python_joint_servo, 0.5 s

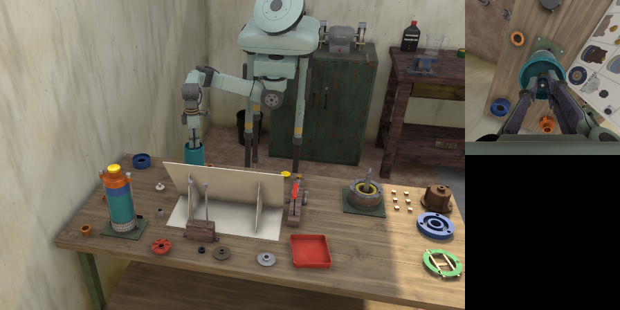R joints 87 104 -78 98 -74 100 -104, 628 -298 217, 0 0 -100, 89 45 0, 17. Torso joints 617. Base. Camera 2136 208 1142, -83 -18 -53, -21 98 0
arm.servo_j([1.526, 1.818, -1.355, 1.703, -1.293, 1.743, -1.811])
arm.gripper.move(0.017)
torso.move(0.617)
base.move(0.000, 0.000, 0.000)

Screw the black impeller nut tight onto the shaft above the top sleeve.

arm.servo_j([1.534, 1.922, -1.448, 1.691, -1.208, 1.643, -0.786])
arm.gripper.move(0.008)
